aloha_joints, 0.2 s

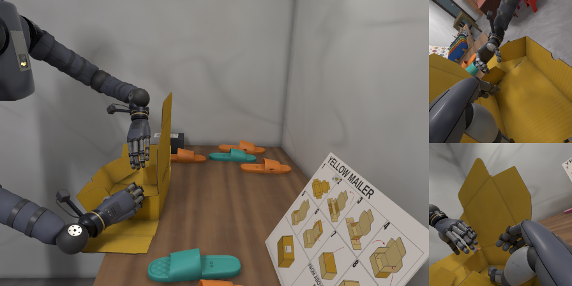R joints -11 12 13 74 125 -72 -56, 409 -204 94, 17 98 -13, 88 -9 46, 37, tips 15 21 124, 21 73 126, 4 73 125, -13 74 122, -26 76 110. L joints 53 28 -77 95 78 -54 -48, 452 -18 125, 15 -4 -99, 21 98 -1, 96, tips 15 12 123, 21 -104 125, 4 -106 125, -13 -107 122, -28 -104 102. Torso joints 820. Base. Camera 437 -1201 529, 22 94 -28, 98 -22 4
[0.928, 0.482, -1.345, 1.663, 1.353, -0.945, -0.831, 1.00, 0.015, 0.012, 0.123, 0.021, -0.104, 0.125, 0.004, -0.106, 0.125, -0.013, -0.107, 0.122, -0.028, -0.104, 0.102, -0.186, 0.213, 0.234, 1.283, 2.186, -1.251, -0.975, 0.39, 0.015, 0.021, 0.124, 0.021, 0.073, 0.126, 0.004, 0.073, 0.125, -0.013, 0.074, 0.122, -0.026, 0.076, 0.110, 0.820, 0.000, 0.000, 0.000]

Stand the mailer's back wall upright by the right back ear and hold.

[0.866, 0.411, -1.375, 1.549, 1.308, -0.882, -0.881, 1.00, 0.015, 0.012, 0.123, 0.021, -0.106, 0.124, 0.004, -0.106, 0.125, -0.013, -0.106, 0.122, -0.028, -0.104, 0.102, -0.201, 0.237, 0.207, 1.321, 2.155, -1.182, -0.840, 0.28, 0.015, 0.028, 0.123, 0.021, 0.068, 0.125, 0.004, 0.072, 0.125, -0.013, 0.073, 0.122, -0.027, 0.076, 0.109, 0.819, 0.000, 0.000, 0.000]
